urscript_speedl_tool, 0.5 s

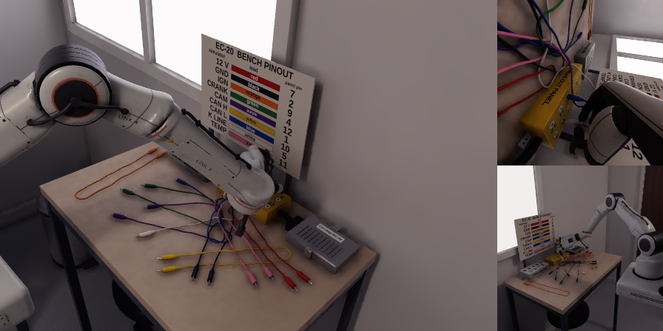R 112 693 934, 66 50 56, -65 0 76, 3, tips 25 49 154, 25 85 157, 9 62 106, -14 57 94, -31 56 85. Base. Camera 778, 4 57 82, 100 -6 0

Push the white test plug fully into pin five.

speedl(in_tool([0.000, 0.000, 0.000, 0.00, 0.00, 0.00]), a=5)
rq_move(254)
set_thumb([0.000, 0.011, 0.000])
set_index([0.003, -0.014, 0.001])
set_middle([0.000, 0.000, 0.000])
set_ring([0.000, 0.000, 0.000])
set_little([0.000, 0.000, 0.000])
set_base([0.000, 0.000, 0.000])
